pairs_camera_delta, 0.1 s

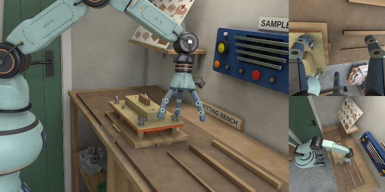R 125 67 997, -7 100 3, -1 3 -100, 142, tips 0 -84 145, 71 41 147, -71 41 147. Base. Camera 475, 6 -96 -29

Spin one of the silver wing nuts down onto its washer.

position x=+8 y=+6 z=-18 rotation rx=+0.0 ry=+0.4 rz=-0.2 thumb thumb_x=+0 thumb_y=+0 thumb_z=+0 index index_x=+0 index_y=+0 index_z=+0 middle middle_x=+1 middle_y=-1 middle_z=+0 | base forward=+0 left=+0 turn_left=+0.0
